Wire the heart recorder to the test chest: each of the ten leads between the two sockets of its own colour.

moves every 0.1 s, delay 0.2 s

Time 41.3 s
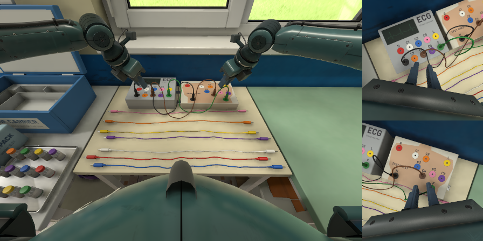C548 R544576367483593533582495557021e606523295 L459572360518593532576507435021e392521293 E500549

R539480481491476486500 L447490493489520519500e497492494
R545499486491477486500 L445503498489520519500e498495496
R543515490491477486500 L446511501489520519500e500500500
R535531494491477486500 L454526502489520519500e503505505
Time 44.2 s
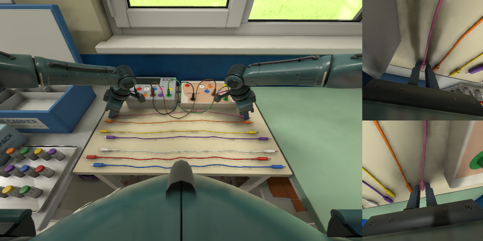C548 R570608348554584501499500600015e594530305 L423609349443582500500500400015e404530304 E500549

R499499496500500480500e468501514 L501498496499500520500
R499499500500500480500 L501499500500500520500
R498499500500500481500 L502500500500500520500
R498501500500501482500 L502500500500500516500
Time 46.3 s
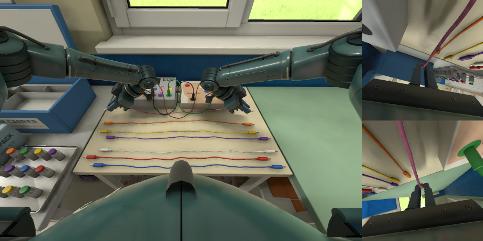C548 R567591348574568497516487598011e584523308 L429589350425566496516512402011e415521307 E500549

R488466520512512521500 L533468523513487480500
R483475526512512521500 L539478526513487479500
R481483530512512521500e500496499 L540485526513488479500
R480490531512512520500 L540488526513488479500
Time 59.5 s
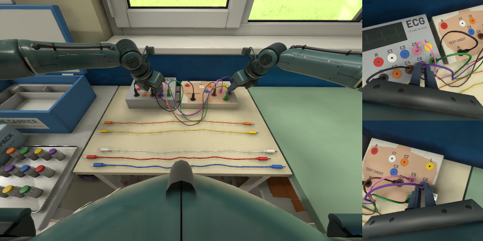C548 R557595380477588542587500549011e610536294 L477591370524588542586501449011e403528304 E500549

R501524499e497504503 L499523499
R501524498 L499520499
R502521498 L499519499
R501511498 L499512499
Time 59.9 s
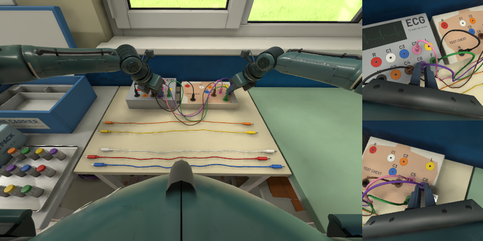C548 R557597381476587544587499549011e609536295 L477593371527586543586499449011e403530304 E500549

R501505499 L499506499e504497502
R501502499 L500503499e503495501
R500499499 L500500499
hold
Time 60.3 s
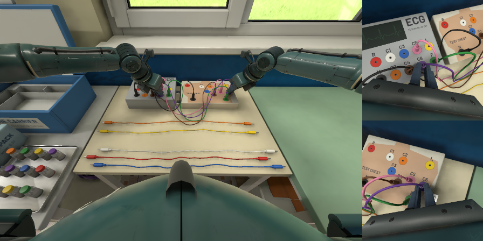C548 R557597380476588541587500549011e609536295 L477592370526587541586499449011e403529303 E500549

hold
R500499499499500500510 L500500499499500501510
hold
hold
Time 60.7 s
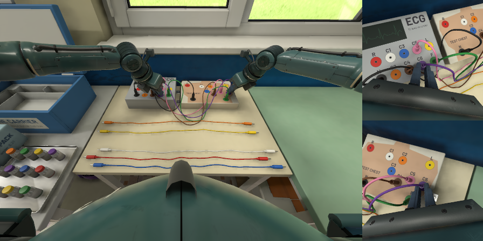C548 R557597380477589540587500549015e609536295 L477592369525588540586499449016e404528303 E500549

hold
hold
hold
R504485494 L495486494
R508470487499500499500 L491471486499500501500
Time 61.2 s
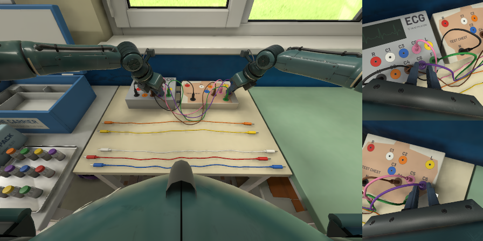C548 R557597380477589540587501549021e609535295 L477592369525588540586499449020e404528304 E500549

R512456480496496493500 L487457480497504507500
R513452476492492486500 L484452477493508513500e500468491
R514452472489489481500 L482457471489511518500
R514457466487488479500e492469499 L479466465488512522500
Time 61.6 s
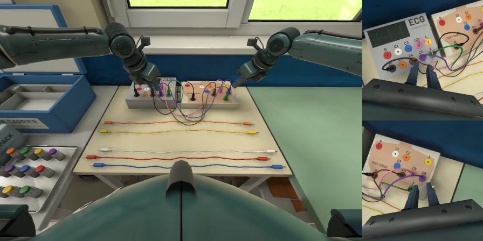C548 R561580372484593534584495554021e612528291 L472577362518592534583505444021e401519300 E500549

R513470457487488478500e495473496 L475480459488513523500
R511485449486487478500e499480493 L473494455487513523500
R510499445486487477500e501487493 L472504453486513523500
R509507445486487477500e501491495 L473508454487513523500
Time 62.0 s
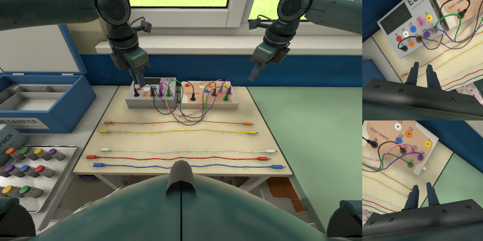C548 R567567355509598516569482570021e610517289 L461567346492598517567518428021e402510297 E500549

R509512444486487477500e500495498 L473511455487513523500
R508514445486488478500e496489499 L473514455487513523500
R508519447486488478500e491486502 L475519457487513523500
R508523449486487477500e488492508 L477523460487513523500e516493506
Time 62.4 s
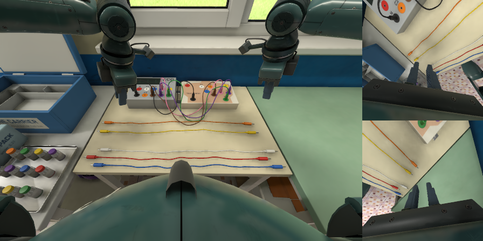C548 R570571332539592502547478585021e610513287 L450572327462592503545522414021e403507296 E500549

R508530453486487477500e483500516 L478529463487512523500e523496511
R508535456486488478500e474499523 L479533466487512523500e527506518
R508538460487488478500e467505529 L481536468487512522500
R508539461487488478500e462518534 L482537469488513522500
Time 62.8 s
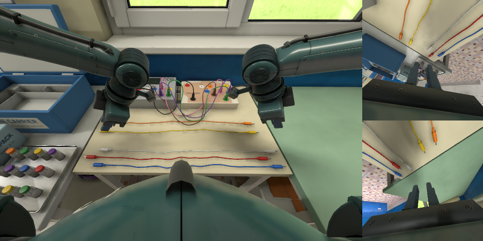C548 R574582312567574496524484596021e603511293 L440583311433575498521516404021e411507300 E500549

R508536465488489481500 L484535472489512520500
R506532469489490484500 L486531475490510518500
R504523478493493489500 L490523482493506512500
R502513488497497495500 L494513490497503505500
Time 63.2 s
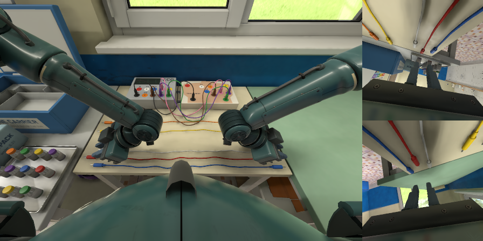C548 R577598296586551498504497600021e587522306 L433598298414551501501503400021e426520310 E500549

R501506495 L497505496
R501503497 L499503498
R500501499
hold
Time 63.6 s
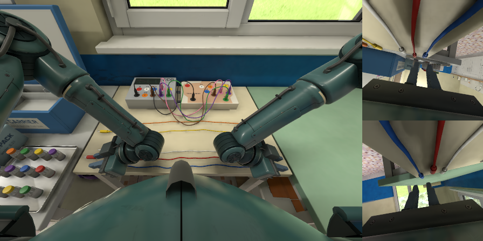C548 R578601293588547500501500600021e584526309 L432602295412547502498500400021e428524312 E500549

hold
hold
R500506502 L501506501500499500500
R499511503 L502512501
R499514502 L502516501500499500500
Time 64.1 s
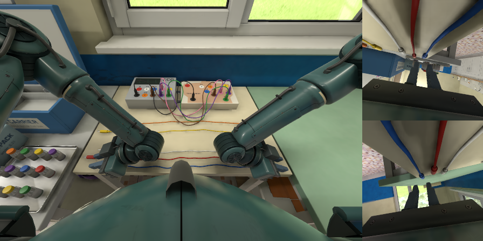C548 R578602293588547499501500600021e584527309 L432603295412547501499500400021e428525312 E500549

R500514501 L501515500
R500509500 L500509500
hold
hold
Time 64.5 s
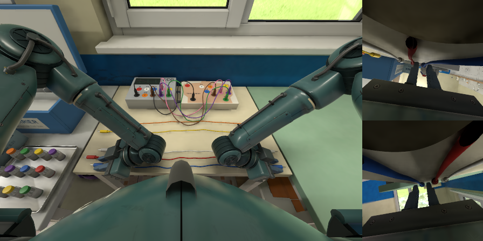C548 R578607293588547499501500600021e583531310 L432608296411547500500500400021e430529313 E500549

R500500500500500500479 L500502500500500499479
hold
hold
hold
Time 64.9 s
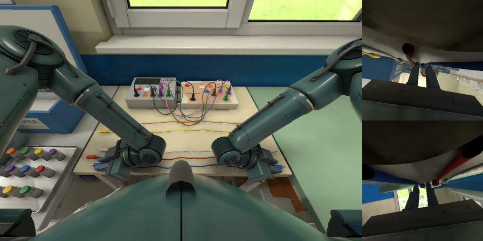C548 R578607293588547499501500600012e582531310 L432608295412547500500500400011e430529313 E500549

hold
hold
R495490510503503503500 L503492509501499496500
R489478521506506507500 L507481517503497491500
R484467529510510511500 L511469523505496487500
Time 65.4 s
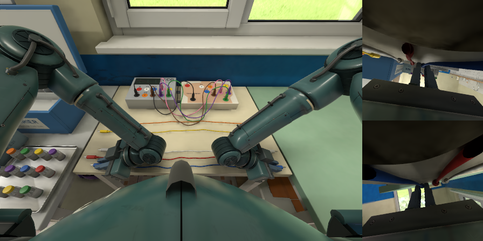C548 R577606295588548499502498600010e583529309 L433607297413548500500500400010e429528313 E500549

R481462535513513514500 L513463528506495484500
R479462540515514516500 L515461533506494482500
R478465544516515516500e511475485 L516463536506493481500
R476471547516515516500e504482490 L518468541507493481500e479480483
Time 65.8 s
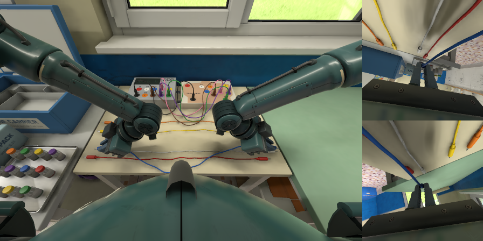C548 R569591309576565494522483596010e591516303 L438592309426567498509507401010e416513306 E500549

R475478549516515517500e500490496 L520473546508493480500e485488487
R475483551516515517500e497496500 L521477549508493479500e489495492
R474485552516515517500e494498502 L522479552508493478500e492500496
R474486551516515517500 L522481552508493478500e496503499
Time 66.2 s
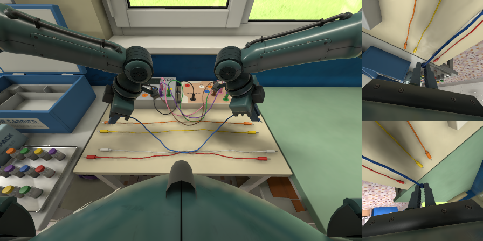C548 R559581330556583496549471582010e591510300 L446580328449586499523513404010e409507300 E500549

R474486549516515517500 L522482552508492478500e499505502
R475487549516515517500 L522482552509492478500e501507504
R475487549517515517500 L522482553509492477500e503508506
R475489548517515516500 L522483553509493477500e506510508
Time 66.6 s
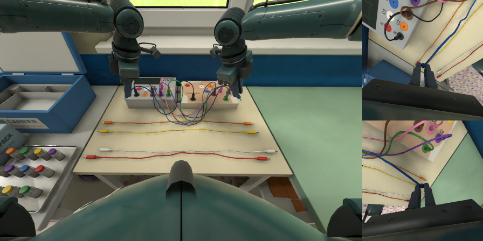C548 R548574352533594506573470561010e588511302 L456571350479598506539514409010e409509300 E500549

R474489548517515516500 L522485552509492477500e508512509
R474492548516515517500 L522494551509492477500e508516510
R476498545516515517500 L519507547508492477500
R481518536517516517500 L512528533508492478500
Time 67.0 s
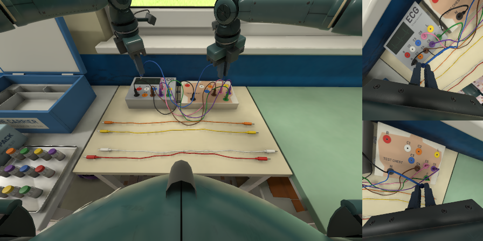C548 R537569372514596524591478536010e582513306 L465565372511598517553509416010e412514304 E500549

R488540523516515516500 L504546515507493480500
R494549511513512514500 L501546505505495486500
R498545503510508511500e515519499 L501534501503497492500e487518497
R500532499505505506500 L501520499
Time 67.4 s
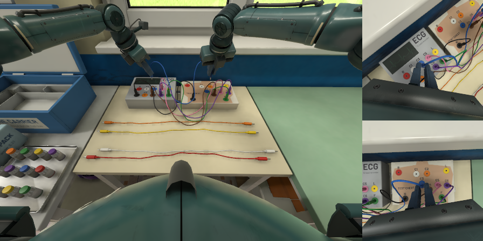C548 R531581383499590543599495512010e585521307 L467580382535589529563501422010e405528304 E500549

R500516499 L500510499
R500507500500500500500 L499505500
L500503500
hold
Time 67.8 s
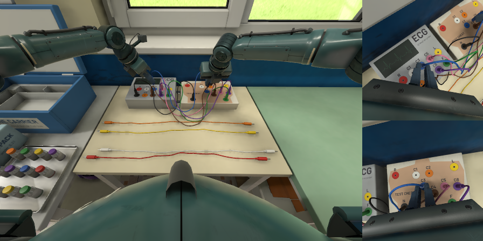C548 R531590384496588548600500507010e587525307 L467586382537588530563500423010e404530304 E500549

hold
hold
R500504499 L500503499
R500507499 L501506499
R501508499 L500508499
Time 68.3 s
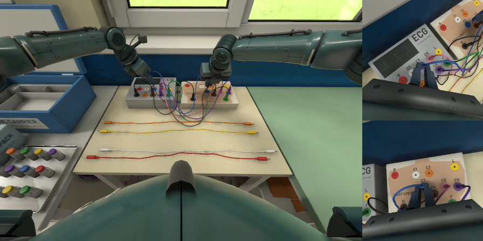C548 R531591383496588548600500508010e587525307 L467586382537588530563500423010e404530304 E500549

R501507499 L500507500
R500508500 L500507500
R500509500 L500508500
R501508500 L501507500
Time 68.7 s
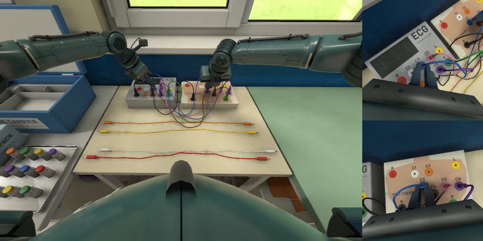C548 R531594383496588548600500508010e587526308 L467589381537588530563500423010e404532304 E500549

hold
hold
R501510500498500500500 L501509500
R501513500 L500513500499500501500
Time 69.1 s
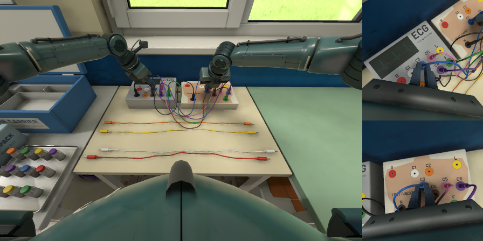C548 R531595383496588548600500508010e587527308 L467590382537588531564500423010e404532304 E500549

R501519500498500500500 L500519500
R501525499 L500524500
R501524499 L499524499
R501518499 L499518499
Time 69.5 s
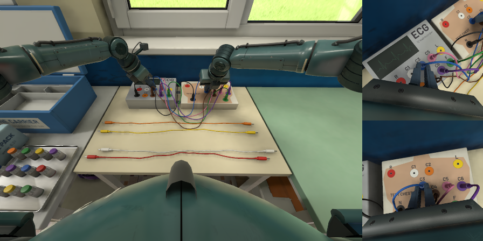C548 R531597384495587549600501508011e587529309 L468593382537587532564501423011e404534305 E500549

R501511499 L499512499
R501505500 L500505499
R501501500e498496500 L500502499
R501499500 L500499499
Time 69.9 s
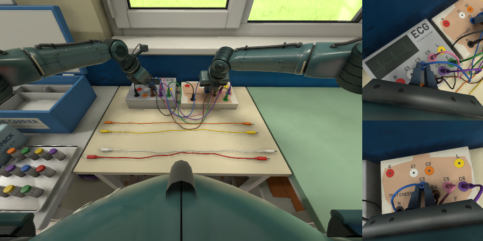C548 R531597384495588548600501508010e587529308 L468593382537587531564501423010e403534304 E500549

R501498500
hold
hold
R501498500500501500510 L500499499500500500510
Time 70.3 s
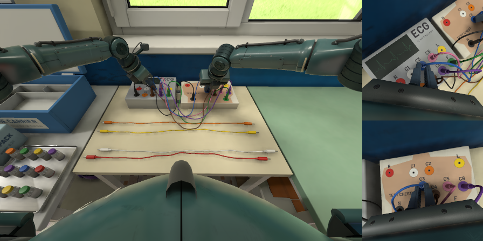C548 R531597383496589546600501508011e586528308 L468592381536588530564500423010e404534304 E500549

hold
hold
hold
hold
L500500500
